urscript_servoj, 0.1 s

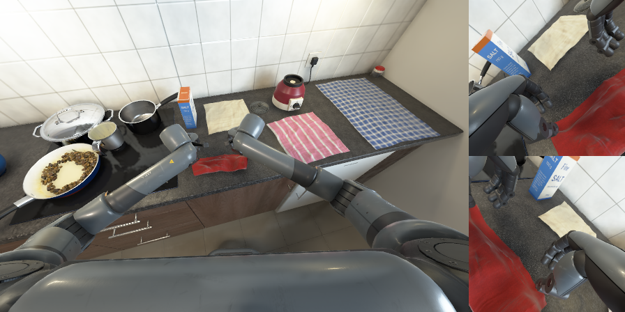R joints 33 28 -51 100 23 -71 39, 572 -22 946, -7 -3 -100, 92 37 -8, 27, tips 17 25 124, 26 69 125, 6 69 125, -15 69 121. L joints 19 41 -42 112 16 -75 55, 549 156 946, -7 0 -100, -100 -3 7, 28, tips 17 -24 124, 26 -69 125, 6 -69 125, -15 -69 121. Torso joints 777. Base. Head -2 55. Camera 123 -2 1520, 57 -2 -82, -3 -100 0
servoj([0.5787, 0.4894, -0.8872, 1.7370, 0.4082, -1.2330, 0.6872]) # right
rq_move(183) # right
set_thumb([0.017, 0.025, 0.124]) # right
set_index([0.026, 0.069, 0.125]) # right
set_middle([0.006, 0.069, 0.125]) # right
set_ring([-0.015, 0.069, 0.121]) # right
servoj([0.3370, 0.7118, -0.7358, 1.9554, 0.2833, -1.3173, 0.9674]) # left
rq_move(181) # left
set_thumb([0.017, -0.024, 0.124]) # left
set_index([0.026, -0.069, 0.125]) # left
set_middle([0.006, -0.069, 0.125]) # left
set_ring([-0.015, -0.069, 0.121]) # left
set_torso([0.777])
set_base([0.000, 0.000, 0.0000])
set_head([-0.0334, 0.9612])

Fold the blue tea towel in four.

servoj([0.5772, 0.5072, -0.8682, 1.7807, 0.4106, -1.2508, 0.6880]) # right
rq_move(156) # right
set_thumb([0.017, 0.018, 0.124]) # right
set_index([0.027, 0.076, 0.125]) # right
set_middle([0.006, 0.076, 0.125]) # right
set_ring([-0.016, 0.076, 0.121]) # right
servoj([0.3349, 0.7302, -0.7155, 1.9971, 0.2922, -1.3332, 0.9589]) # left
rq_move(155) # left
set_thumb([0.017, -0.017, 0.124]) # left
set_index([0.027, -0.076, 0.125]) # left
set_middle([0.006, -0.076, 0.125]) # left
set_ring([-0.016, -0.076, 0.121]) # left
set_base([0.000, 0.000, -0.0001])
